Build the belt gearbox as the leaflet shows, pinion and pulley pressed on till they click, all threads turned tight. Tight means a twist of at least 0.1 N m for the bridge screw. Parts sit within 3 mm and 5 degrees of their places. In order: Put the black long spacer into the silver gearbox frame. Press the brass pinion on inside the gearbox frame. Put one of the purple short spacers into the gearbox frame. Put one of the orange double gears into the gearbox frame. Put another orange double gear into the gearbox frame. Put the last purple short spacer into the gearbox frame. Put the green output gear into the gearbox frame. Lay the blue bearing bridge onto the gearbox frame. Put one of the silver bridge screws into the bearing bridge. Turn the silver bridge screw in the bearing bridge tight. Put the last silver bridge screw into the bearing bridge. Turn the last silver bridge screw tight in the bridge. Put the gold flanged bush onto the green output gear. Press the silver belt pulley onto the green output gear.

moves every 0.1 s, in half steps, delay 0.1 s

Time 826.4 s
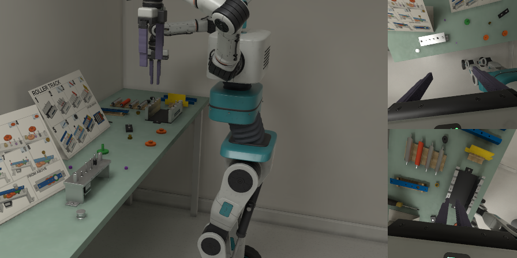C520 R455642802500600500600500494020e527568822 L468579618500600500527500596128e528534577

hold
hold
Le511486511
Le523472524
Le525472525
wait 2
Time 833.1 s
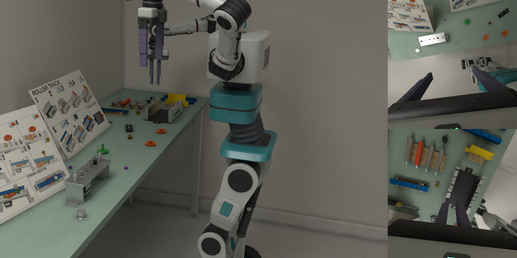C520 R455642802500600500600500494020e527568822 L469579618500600500527500596128e529532578

hold
hold
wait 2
Le493506495
hold
hold
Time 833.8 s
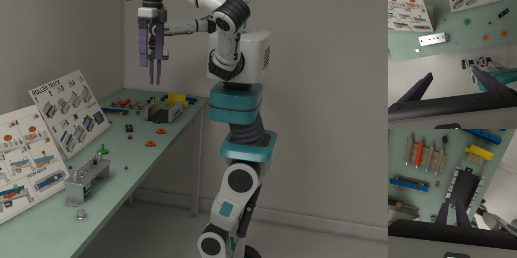C520 R455642802500600500600500494020e527568822 L469578618500600500527500596128e528534577

hold
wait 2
Le516484515
Le527470525
Le523474524
hold
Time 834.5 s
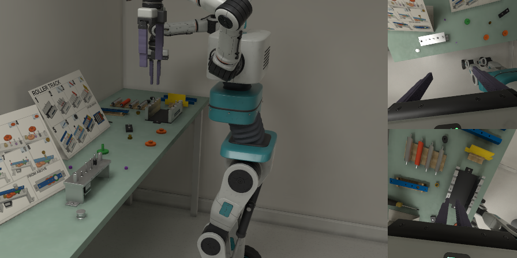C520 R455642802500600500600500494020e527568822 L468579617500600500527500596128e531531580

hold
hold
hold
hold
hold
Le494506493
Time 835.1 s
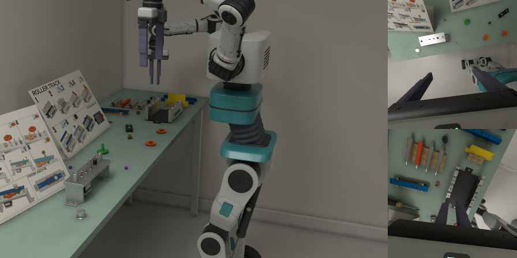C520 R455642802500600500600500494020e528568822 L469579618500600500527500596128e532529582

hold
hold
hold
hold
Le495506496
hold
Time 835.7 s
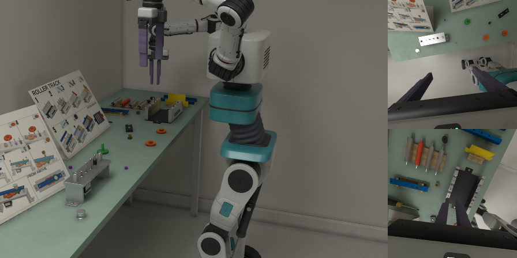C520 R455642802500600500600500494020e527568822 L469579618500600500527500596128e531530581

Le494508493
hold
hold
hold
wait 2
Le494506493
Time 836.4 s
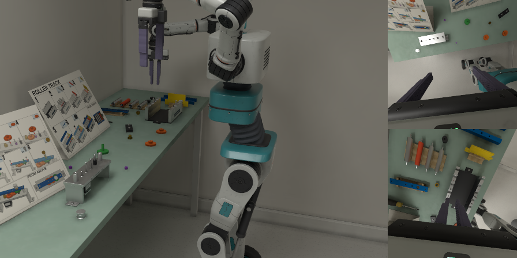C520 R455642802500600500600500494020e528568822 L469579618500600500527500596128e530532579

hold
hold
hold
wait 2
Le493508495
hold
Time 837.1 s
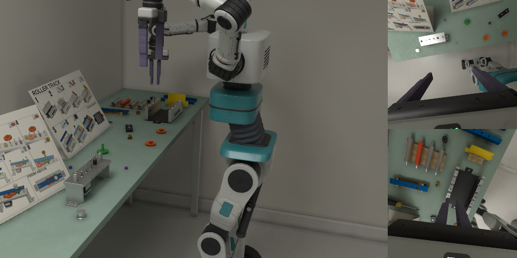C520 R455642802500600500600500494020e527568822 L468579618500600500527500596128e529532579

hold
hold
hold
hold
Le495504496
hold
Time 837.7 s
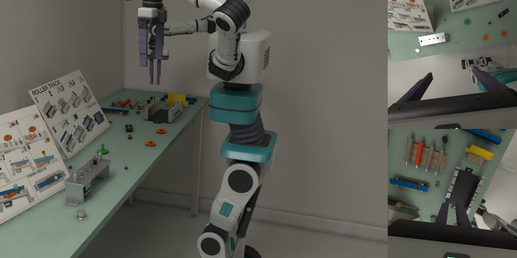C520 R455642802500600500600500494020e528568822 L468579618500600500527500596128e528533578

hold
hold
hold
Le513486511
Le525472525
Le523474524
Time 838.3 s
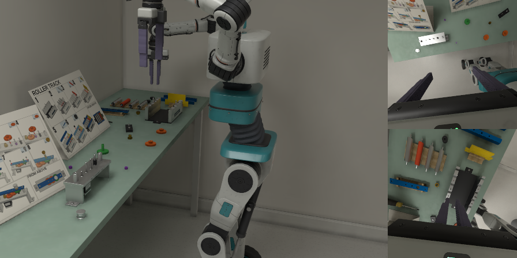C520 R455642802500600500600500494020e527568822 L468579617500600500527500596128e529533578

hold
hold
hold
hold
hold
Le494506493
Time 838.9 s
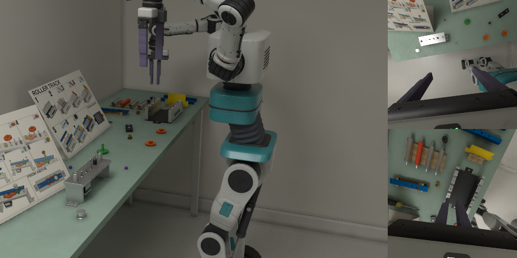C520 R455642802500600500600500494020e527568822 L468579618500600500527500596128e532529581

hold
hold
hold
hold
hold
Le492508493
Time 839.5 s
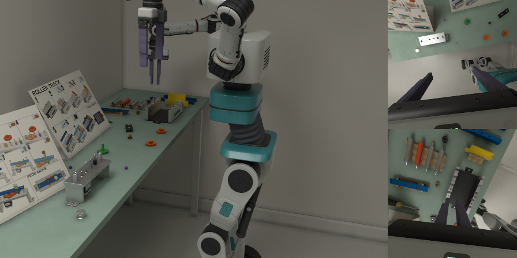C520 R455642802500600500600500494020e527568822 L468579618500600500527500596128e531530581

hold
hold
hold
hold
Le495506496
hold
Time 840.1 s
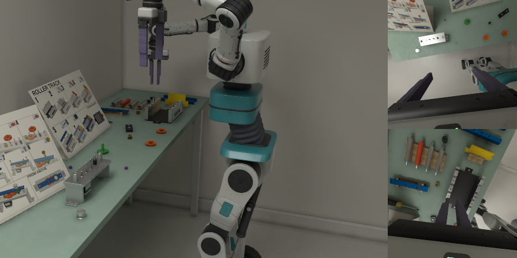C520 R455642802500600500600500494020e527568822 L469579618500600500527500596128e530531580

hold
Le495504496
hold
hold
hold
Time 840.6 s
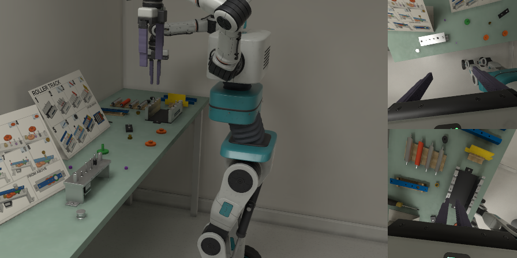C520 R455642802500600500600500494020e528568822 L468579617500600500527500596128e529533579

hold
Le495506496
hold
hold
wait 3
Le493506495
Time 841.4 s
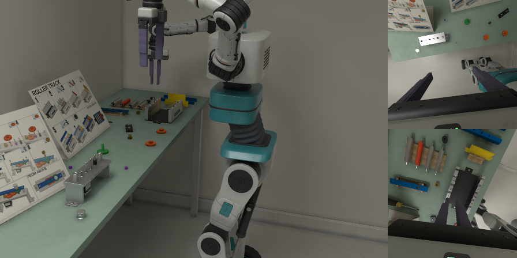C520 R455642802500600500600500494020e528568822 L469579618500600500527500596128e529533578

hold
hold
hold
hold
Le506492507
Le519478518
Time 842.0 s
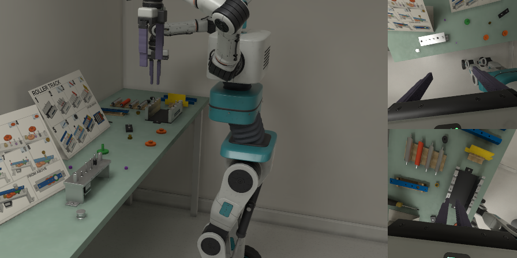C520 R455642802500600500600500494020e528568822 L469579618500600500527500596128e528534577

Le525472525
Le519478518
hold
hold
hold
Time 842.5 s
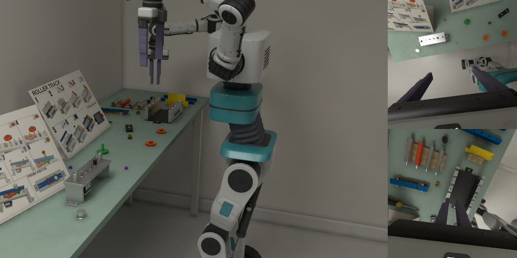C520 R455642802500600500600500494020e527568822 L469578618500600500527500596128e532529581

hold
hold
hold
Le494508493
hold
hold
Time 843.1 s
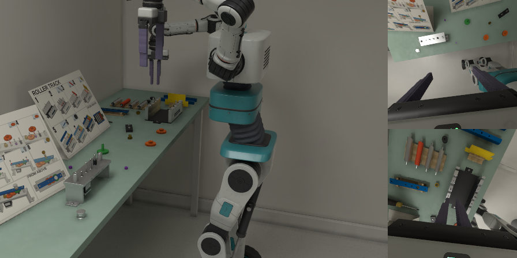C520 R455643802500600500600500494020e527568822 L468579618500600500527500596128e532530581

hold
hold
hold
Le492508493
hold
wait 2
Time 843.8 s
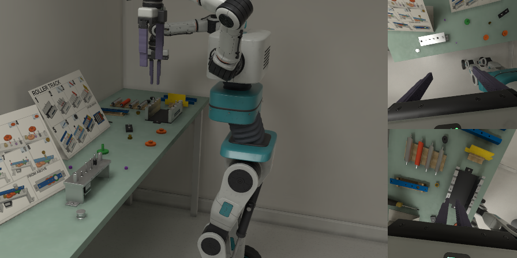C520 R455642802500600500600500494020e527568822 L469579618500600500527500596128e530531580

hold
Le495506496
hold
Le493506495
hold
hold
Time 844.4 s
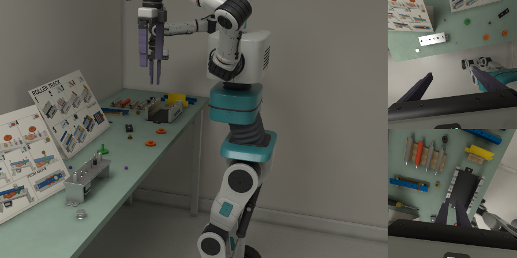C520 R455642802500600500600500494020e527568822 L468579618500600500527500596128e529532579

hold
hold
Le495506496
hold
hold
hold
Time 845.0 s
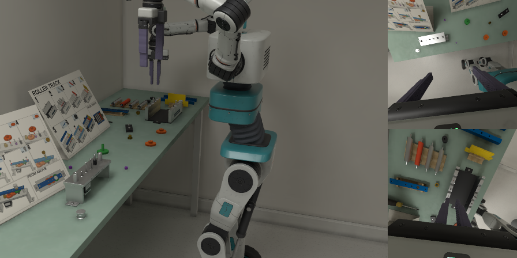C520 R455643802500600500600500494020e528568822 L469579618500600500527500596128e529533578

hold
hold
Le494508493
hold
hold
hold
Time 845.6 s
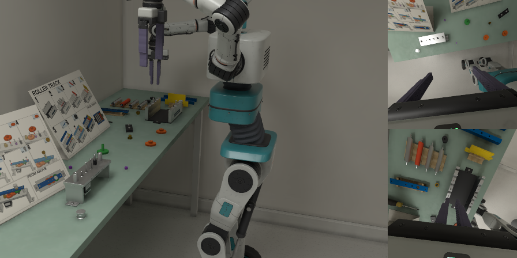C520 R455642802500600500600500494020e528568822 L469579618500600500527500596128e528534577

hold
hold
Le511486511
Le523472524
Le525472525
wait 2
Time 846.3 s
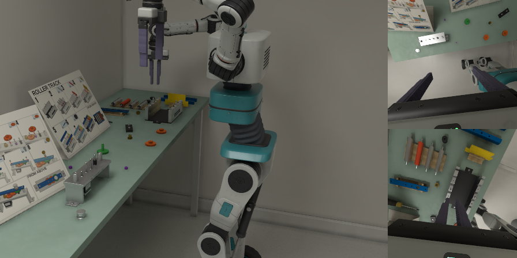C520 R455642802500600500600500494020e527568822 L469578618500600500527500596128e531530581

hold
hold
hold
Le494506493
hold
hold
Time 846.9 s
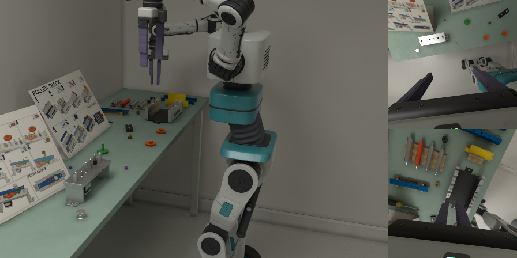C520 R455642802500600500600500494020e527568822 L469578618500600500527500596128e531530581

hold
hold
hold
Le493506495
hold
hold
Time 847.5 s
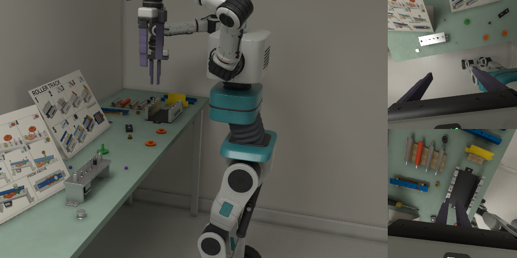C520 R455642802500600500600500494020e527568822 L469579618500600500527500596128e531531580

hold
Le494508493
hold
hold
hold
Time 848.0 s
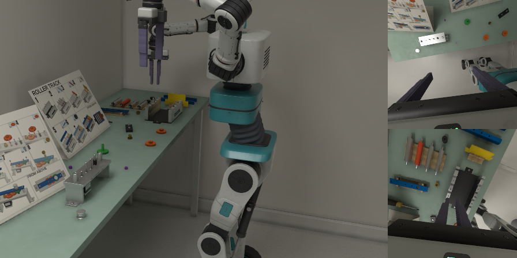C520 R455642802500600500600500494020e527568822 L468579617500600500527500596128e530532579

hold
Le493506495
hold
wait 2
Le495506496
hold
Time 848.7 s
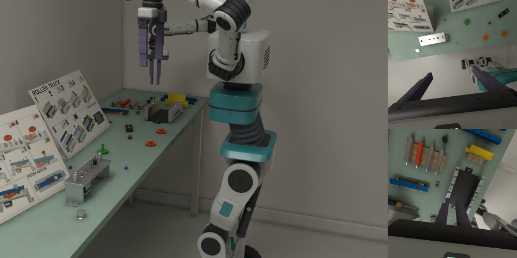C520 R455642802500600500600500494020e527568822 L468579618500600500527500596128e529533578

hold
Le495504496
hold
hold
hold
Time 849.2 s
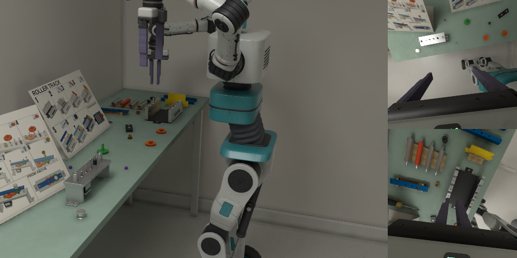C520 R455642802500600500600500494020e527568822 L468578618500600500527500596128e528534577

hold
hold
Le511488511
Le524472522
Le525472525
hold
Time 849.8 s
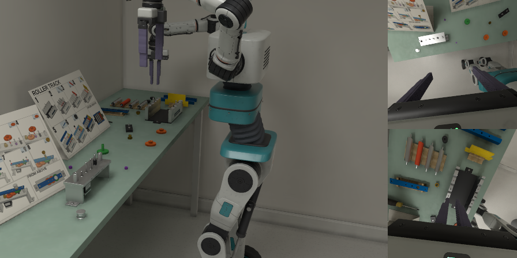C520 R455642802500600500600500494020e527568822 L468579618500600500527500596128e530531580

hold
hold
hold
hold
Le496506494
hold
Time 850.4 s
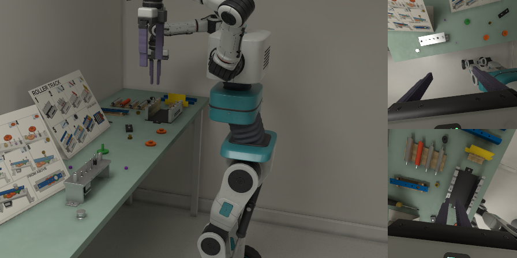C520 R455642802500600500600500494020e528568822 L469579618500600500527500596128e532530581

hold
hold
hold
hold
Le492508493
hold
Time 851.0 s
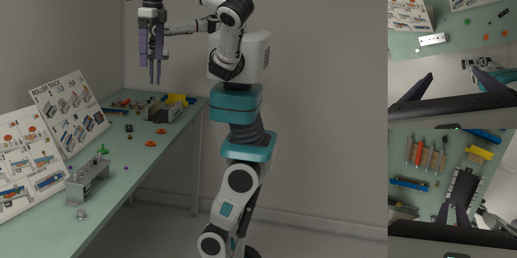C520 R455642802500600500600500494020e528568822 L469579618500600500527500596128e531530580

hold
hold
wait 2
Le492508493
hold
hold
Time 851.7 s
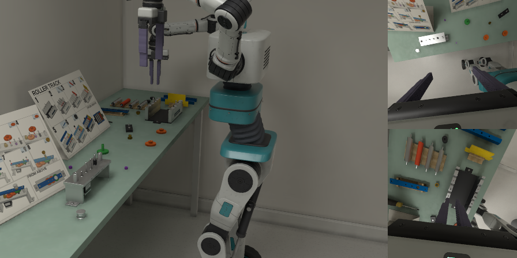C520 R455642802500600500600500494020e527568822 L468578618500600500527500596128e530532579

hold
hold
hold
Le493508495
hold
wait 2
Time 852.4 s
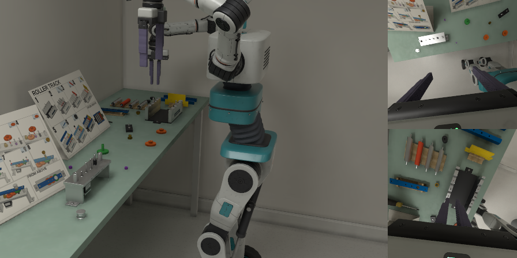C520 R455642802500600500600500494020e528568822 L468579617500600500527500596128e528534578

hold
hold
Le495506496
hold
hold
hold
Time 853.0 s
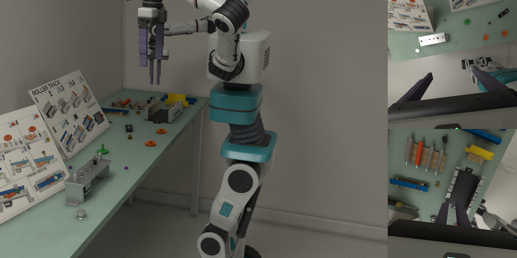C520 R455642802500600500600500494020e528568822 L468579618500600500527500596128e528534577

hold
Le514482514
Le527468525
Le524474522
hold
hold
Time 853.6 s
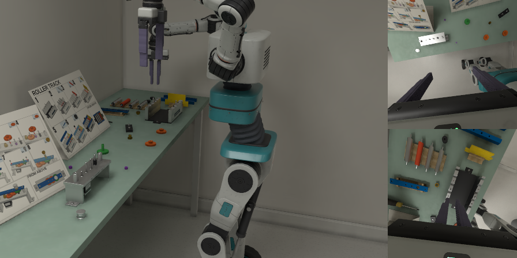C520 R455642802500600500600500494020e527568822 L469578618500600500527500596128e532530581

hold
hold
Le494506493
hold
hold
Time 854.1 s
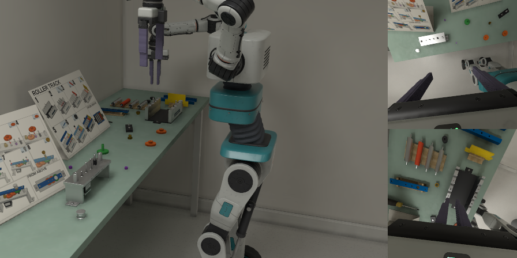C520 R455642802500600500600500494020e527568822 L468579618500600500527500596128e532530581

hold
hold
hold
Le494508493
hold
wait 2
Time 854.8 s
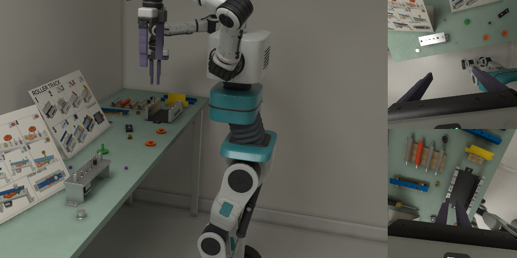C520 R455642802500600500600500494020e527568822 L469579618500600500527500596128e530531580

hold
Le494506493
hold
Le493508495
hold
hold
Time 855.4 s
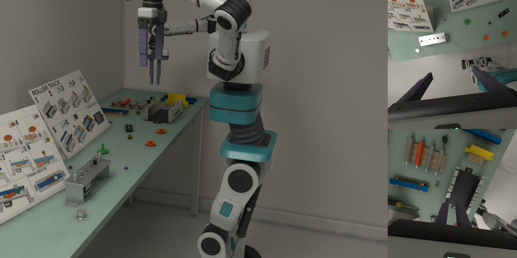C520 R455643802500600500600500494020e527568822 L468579618500600500527500596128e529532579

hold
hold
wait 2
Le494506493
hold
hold
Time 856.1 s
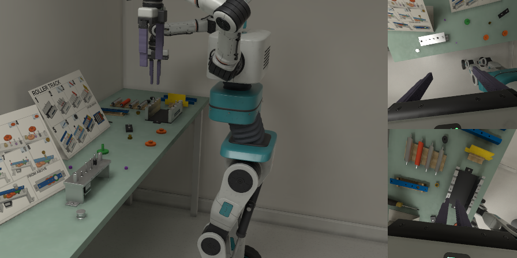C520 R455642802500600500600500494020e527568822 L469579618500600500527500596128e529533578

hold
hold
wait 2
Le493506495
hold
hold
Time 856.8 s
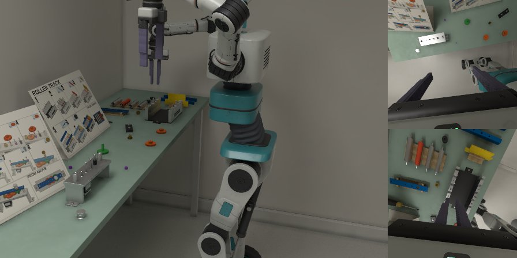C520 R455642802500600500600500494020e527568822 L468578618500600500527500596128e528534577

hold
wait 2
Le516482515
Le528468528
Le523474524
hold
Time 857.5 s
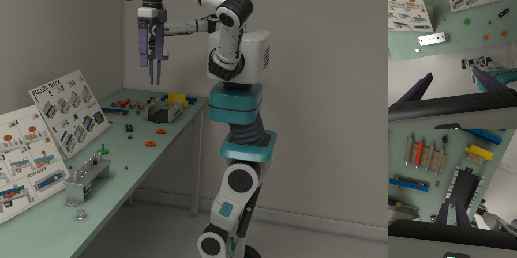C520 R455643802500600500600500494020e527568822 L469579618500600500527500596128e531531580

hold
hold
hold
hold
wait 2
Le494508493
